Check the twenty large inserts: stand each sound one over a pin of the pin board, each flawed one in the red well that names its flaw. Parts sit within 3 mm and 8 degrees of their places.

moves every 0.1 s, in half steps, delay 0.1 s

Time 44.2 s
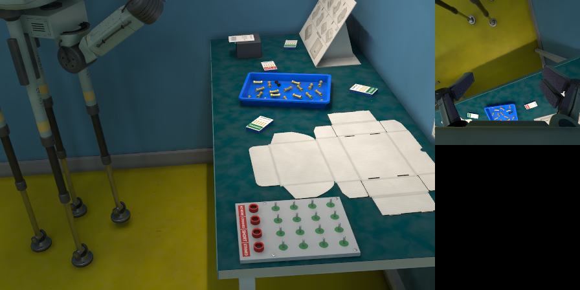C532 R430631735500600500541500591121e434607653

hold
B503499500
B510495500
B520491499
B530486499
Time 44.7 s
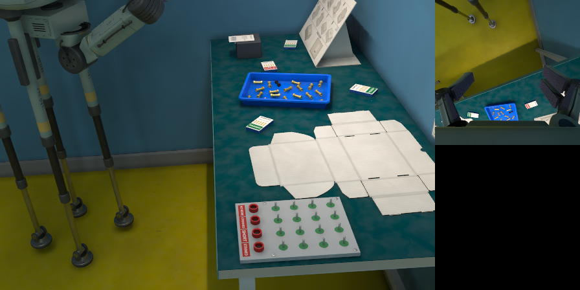C532 R431631733500600500540500591120e436607652

B540482499
B547478499
B553475498
B557473498
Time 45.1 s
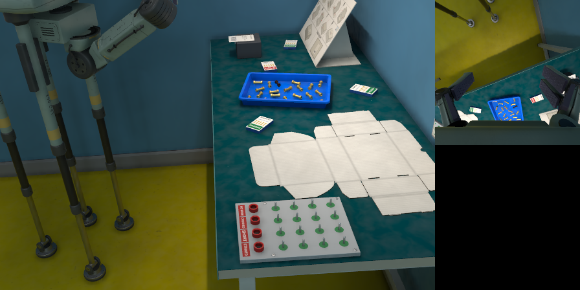C532 R444631718500600500541500591120e447607638

B561472499
B562471499
B562471498
B560472498
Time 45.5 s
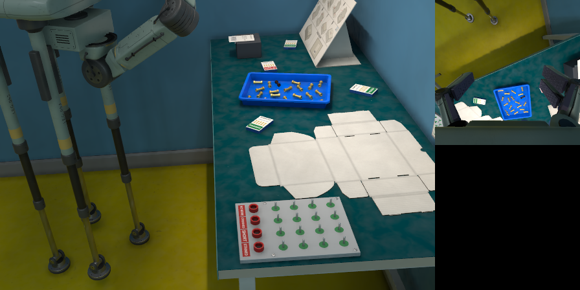C532 R463631696500600500541500591120e465607617

B556474498
B552476499
B543480499
B535484499
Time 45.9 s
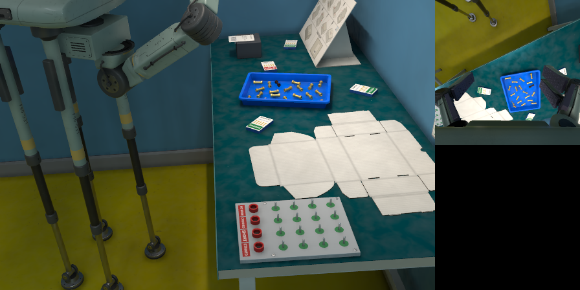C532 R480631675500600500542500591120e482607596

B526488499
B517492500
hold
hold
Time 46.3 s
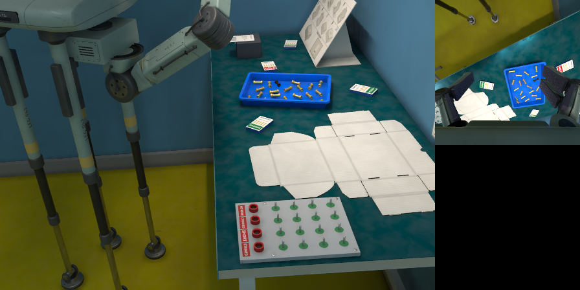C532 R487631667499600500542500591120e491607586

hold
hold
hold
hold
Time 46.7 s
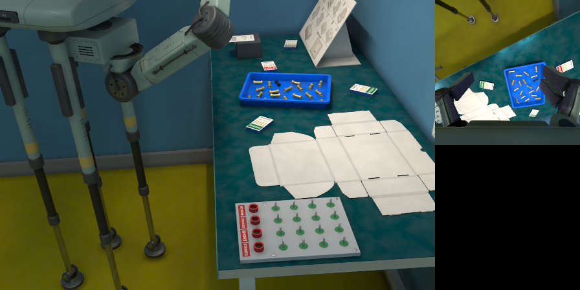C532 R487631668500600500542500591120e491607586

R511510498500500500460
R525520496500502500460
R543534492497506500460
R557544490496510499460
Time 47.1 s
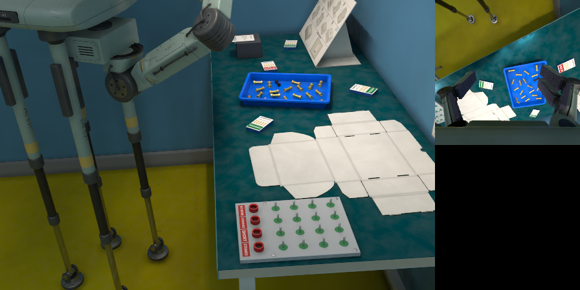C532 R490634667500600500543500590111e491609585

R573554489492518497460
R586560489491526496460
R592564486489532494460
R596566484489536492460
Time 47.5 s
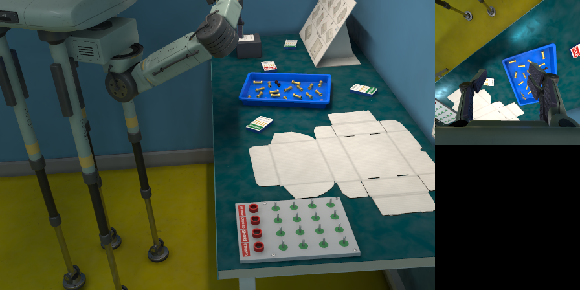C532 R507645665500600494556505583076e494613584

R598568485486540489460
R597566487484542488461
R594568487485544486500
R594572487486544485500
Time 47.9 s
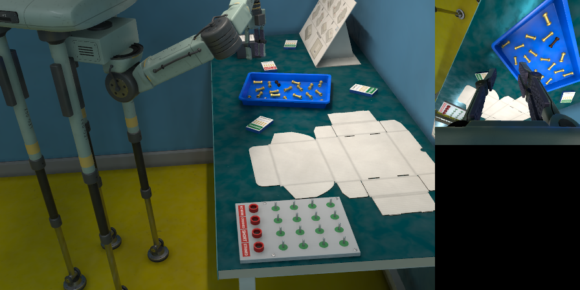C532 R527660661503598482578509562039e496616587

R586572489487542483500
R579576491487540483500
R565572493489532484500
R552570494491526486500
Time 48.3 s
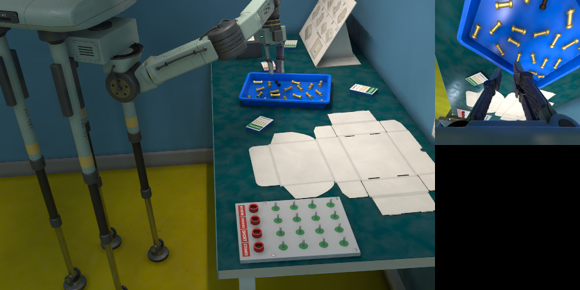C532 R544676659505596471593505535023e500621595

R535562496496518489500
R520552500498510493500
R510540500499506494500
R503528500
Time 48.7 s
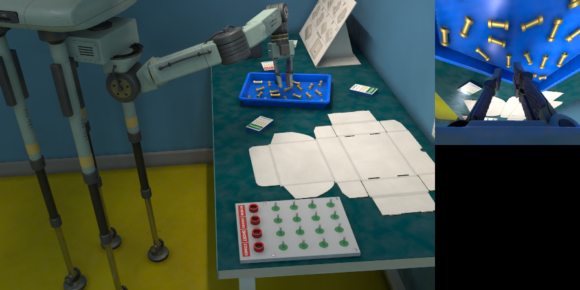C532 R551688658507594467597501524023e503627599

R500514500
hold
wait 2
R500502500
R500506500
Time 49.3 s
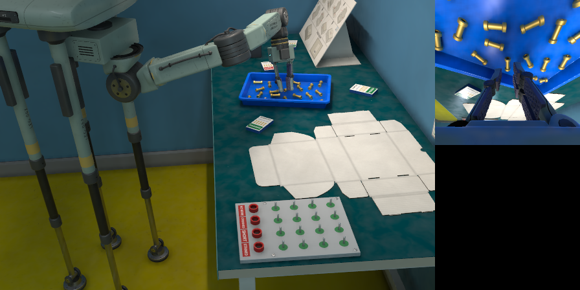C532 R551691658508594467597500523023e504628599

R500510500
R500512503
R500512503
R500512500
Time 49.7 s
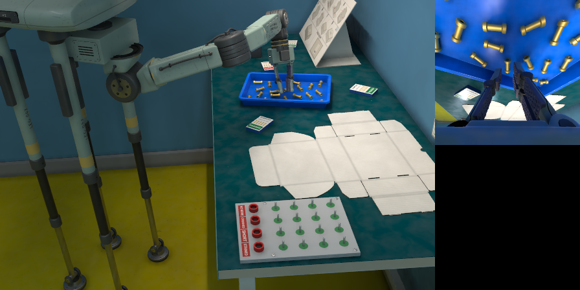C532 R551693658508594467597500523023e504629599

R500512500
R500512500
R500512500
R500512500
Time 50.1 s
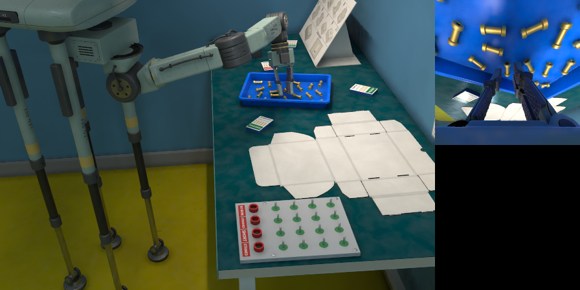C532 R551695658508594467597500523023e504630599

R500512500
R500512500
R500512500
R500510500
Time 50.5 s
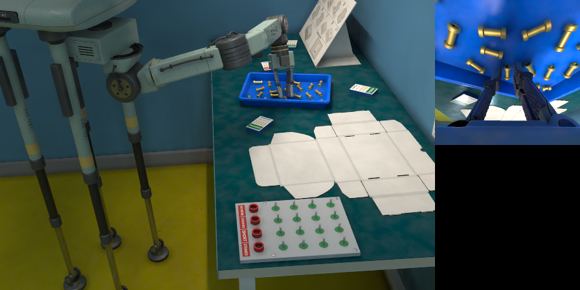C532 R551698658508594467597500523023e505632599

R500506500
R500500500
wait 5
R499502502
R499502502500500500486
hold
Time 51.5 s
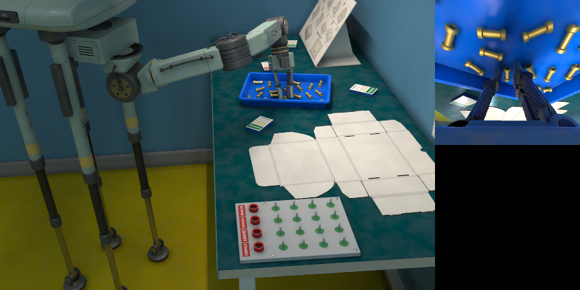C532 R551699658508594467597500523023e505632599

hold
hold
hold
hold
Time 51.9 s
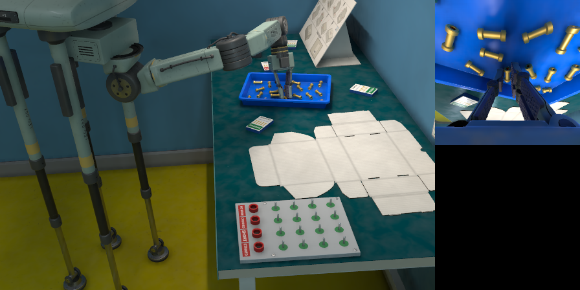C532 R551699658508594467597500523014e505632599

R500498500502500501495
R500482497
R500464493500502500500
R502448474505508496500
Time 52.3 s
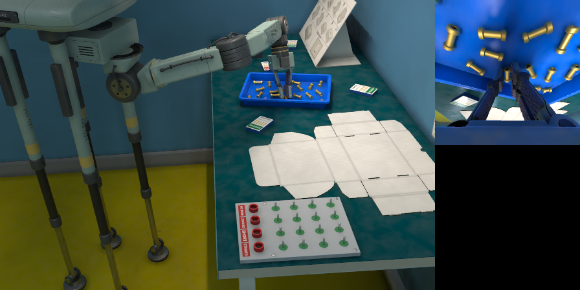C532 R551698658508594467597500523013e505632598

R504442448510512493500
R504442414517520487500
R505448392522526484500
R505460379526528482500
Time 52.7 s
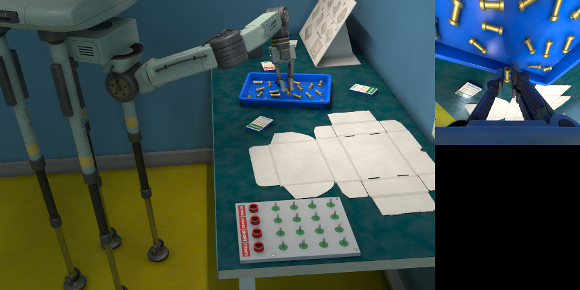C532 R552686648511596473599493515013e500625586

R506468370527530480500
R505474372527530480500
R505478369527532480500
R505482372527530480500
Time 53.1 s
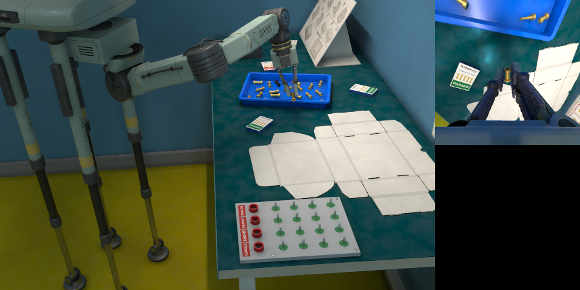C532 R553679621521597489597478490013e483623557

R505486372527530480500
R505490372530530480500
R505492369530530480500e398558422
R504494371528528479500
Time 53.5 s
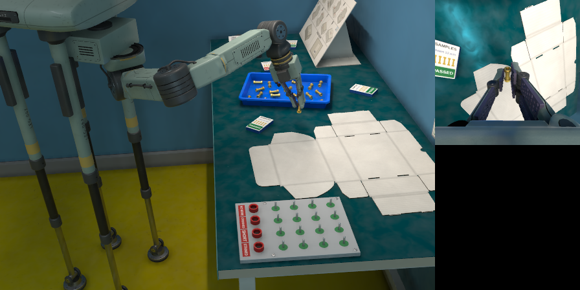C532 R554675594535594503588469463013e462630537

R505496369529528477500
R505496372529528477500
R505500372531528478500
R505502372531528478500
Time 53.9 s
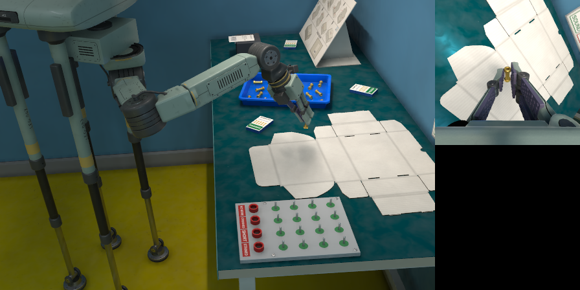C532 R555674566551585514572467439013e442643525

R505504372529528477500
R505504372529526477500
R504506371529526477500
R504510371529526477500
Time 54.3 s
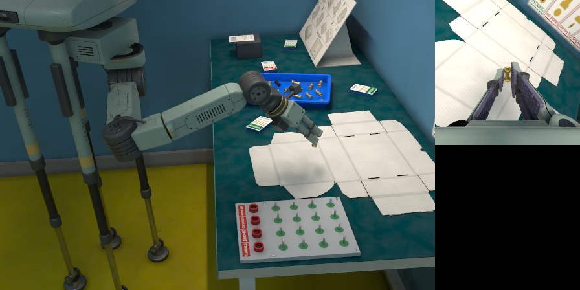C532 R556675539567571520553473420013e429658522

R504514371531524475500
R506516375531522475500
R505518379528522476500
R505520389525520479500
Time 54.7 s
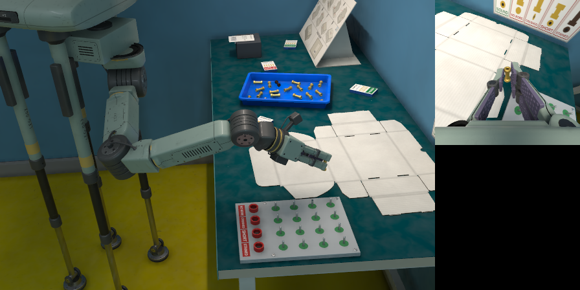C532 R556677512582554522535485407013e424673523

R506522405521518481500
R504526424516514485500
R504528444513510490500
R504526468508506493500
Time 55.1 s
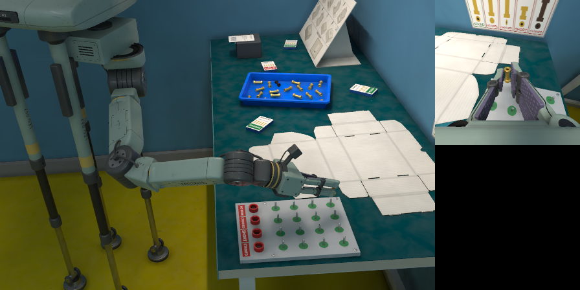C532 R557682491590538519522497402013e427682525

R501524486
R500516497501502498500
hold
hold
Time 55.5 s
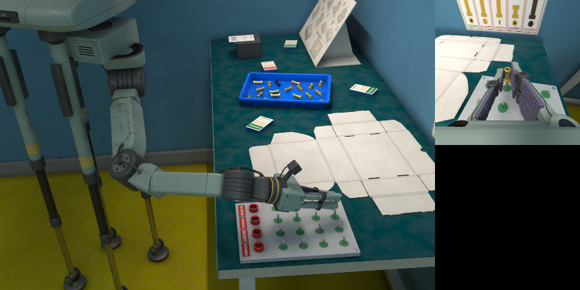C532 R558687486592534518519500402013e429685527

R500498500
hold
hold
R499504502
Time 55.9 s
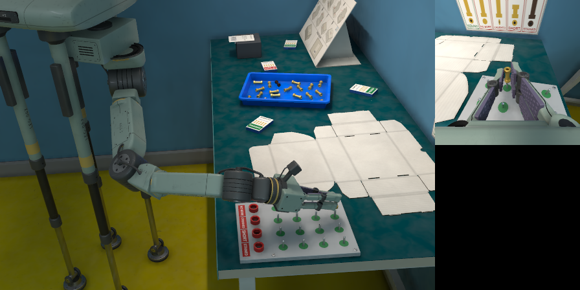C532 R558687486592534517519500402013e429685527

R499510502
R500516500
R500518500
R500522500
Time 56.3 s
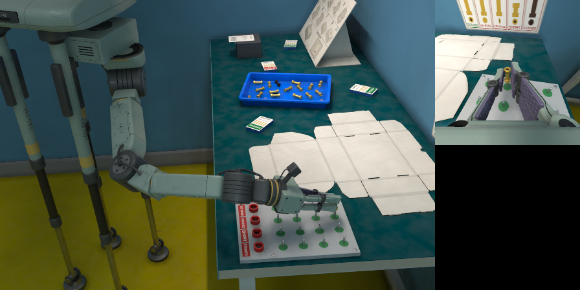C532 R557689487592534518519500402013e429686527

R500528500
R500526500
R500514500500500500510
R500504500500500500509
